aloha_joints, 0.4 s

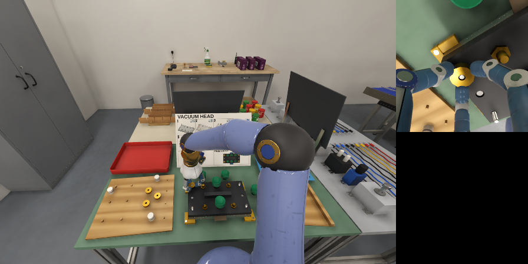R joints 14 24 44 110 -21 54 -168, 449 154 64, 0 0 -100, -89 -46 0, 23, tips 0 -19 146, 17 10 147, -17 10 146. Torso joints 444. Base. Head -3 36. Camera 28 147 664, 81 -4 -58, -5 -100 0
[0.251, 0.425, 0.769, 1.923, -0.368, 0.934, -2.928, 0.16, 0.000, -0.019, 0.146, 0.017, 0.010, 0.147, -0.017, 0.010, 0.146, 0.444, 0.000, 0.000, 0.000, -0.050, 0.624]

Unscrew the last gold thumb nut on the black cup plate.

[0.189, 0.400, 0.691, 1.928, -0.329, 0.915, -2.617, 0.19, 0.000, -0.022, 0.147, 0.019, 0.010, 0.147, -0.020, 0.011, 0.147, 0.444, 0.000, 0.000, 0.000, -0.050, 0.624]
